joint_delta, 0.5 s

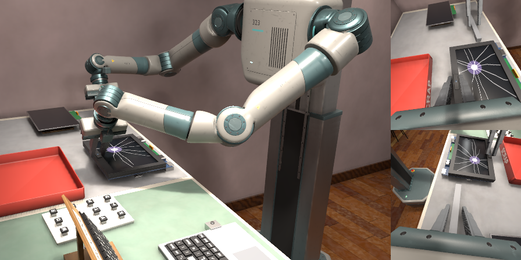R joints -7 59 13 96 -87 91 -78, 444 -505 14, 11 55 -83, 98 -19 0, 38. L joints 51 -12 -44 61 -122 82 -53, 622 -255 29, -12 -59 -80, -98 20 0, 22. Torso joints 724. Base. Camera 1152 838 531, -61 -71 -34, -76 64 3

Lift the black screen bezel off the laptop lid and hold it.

R506513518604519514611500 L514554528617533584556478 B500500500
